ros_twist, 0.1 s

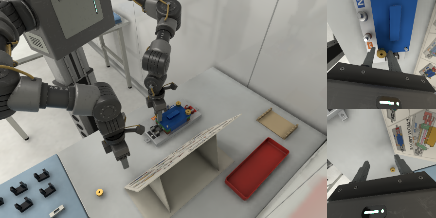R 521 -300 123, 0 0 -100, 87 -49 0, 71. L 503 -34 80, 0 0 -100, 78 -63 0, 35. Base. Camera 873 -543 797, -38 57 -73, 85 53 -2

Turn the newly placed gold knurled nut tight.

right_twist: {linear: {x: 0.000, y: 0.000, z: 0.000}, angular: {x: 0.00, y: 0.00, z: 0.00}}
right_gripper: {position: 0.071}
left_twist: {linear: {x: 0.001, y: 0.000, z: 0.000}, angular: {x: -0.02, y: 0.07, z: 2.02}}
left_gripper: {position: 0.035}
cmd_vel: {linear: {x: 0.000, y: 0.000}, angular: {z: 0.00}}
